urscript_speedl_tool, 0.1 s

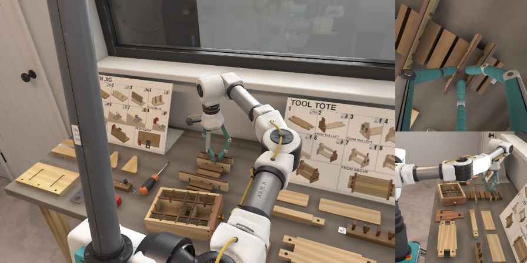R -3 768 981, 0 100 0, 42 0 91, 20, tips 0 -16 200, 14 8 199, -14 8 200. Base. Camera 831, -5 55 83, 100 9 0

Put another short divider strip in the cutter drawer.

speedl(in_tool([0.000, -0.004, 0.035, 0.00, 0.00, 0.00]), a=5)
rq_move(241)
set_thumb([0.000, 0.013, 0.000])
set_index([-0.010, -0.005, 0.000])
set_middle([0.010, -0.005, 0.000])
set_base([0.000, 0.000, 0.00])
